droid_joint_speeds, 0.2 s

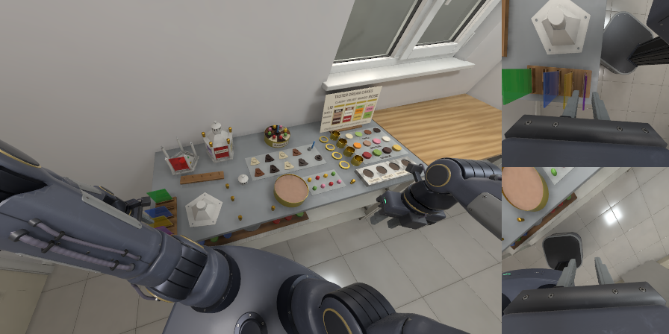R joints -27 -10 -29 118 -27 72 6, 301 -309 314, 0 0 -100, 0 -100 0, 35. L joints 79 2 7 128 1 37 -133, 158 437 158, 8 -15 -99, -87 -49 0, 24. Torso joints 560. Base. Head 14 52. Camera 44 18 787, 60 15 -79, 24 -97 0

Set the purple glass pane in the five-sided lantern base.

[0.00, 0.00, 0.00, 0.00, 0.00, 0.00, 0.00, 0.68, -0.01, 0.28, -0.03, 0.01, -0.03, -0.28, 0.01, 0.78, 0.000, 0.000, 0.000, 0.00, 0.00, 0.00]
